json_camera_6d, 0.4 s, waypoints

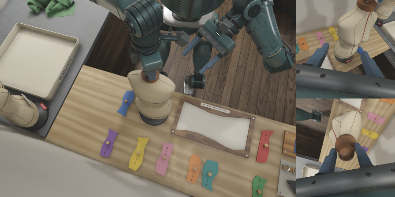R 4 -87 574, 6 34 94, 26 90 -35, 43. L 152 -123 643, -63 65 43, -58 -75 31, 76. Base. Camera 940, -6 -34 -94
{"right": {"position": [0.004, -0.087, 0.574], "rotation": [0.964, -0.265, 0.030, 0.259, 0.902, -0.346], "gripper": 0.043}, "left": {"position": [0.152, -0.123, 0.643], "rotation": [-0.525, 0.050, -0.849, -0.577, -0.755, 0.312], "gripper": 0.076}, "base": [0.000, 0.000, 0.000]}

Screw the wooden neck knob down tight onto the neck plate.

{"right": {"position": [0.004, -0.086, 0.574], "rotation": [0.399, -0.870, 0.292, 0.915, 0.353, -0.197], "gripper": 0.043}, "left": {"position": [0.152, -0.123, 0.643], "rotation": [-0.526, 0.050, -0.849, -0.577, -0.755, 0.312], "gripper": 0.076}, "base": [0.000, 0.000, 0.000]}
